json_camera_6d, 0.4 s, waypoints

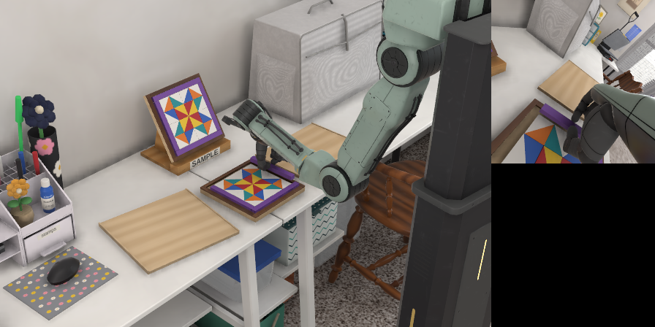R 78 11 2340, -1 85 52, 69 -37 62, 3, tips 22 39 128, 25 69 131, 8 53 77, -14 51 67. Base. Camera 1283, 1 -85 -53
{"arm": {"position": [0.078, 0.011, 2.340], "rotation": [-0.721, -0.368, 0.588, 0.693, -0.374, 0.616], "gripper": 0.003, "thumb": [0.022, 0.039, 0.128], "index": [0.025, 0.069, 0.131], "middle": [0.008, 0.053, 0.077], "ring": [-0.014, 0.051, 0.067]}, "base": [0.000, 0.000, 0.000]}

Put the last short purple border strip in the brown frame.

{"arm": {"position": [0.079, 0.013, 2.343], "rotation": [-0.721, -0.378, 0.580, 0.692, -0.373, 0.618], "gripper": 0.000, "thumb": [0.023, 0.044, 0.126], "index": [0.025, 0.064, 0.129], "middle": [0.008, 0.053, 0.077], "ring": [-0.014, 0.051, 0.068]}, "base": [0.000, 0.000, 0.000]}
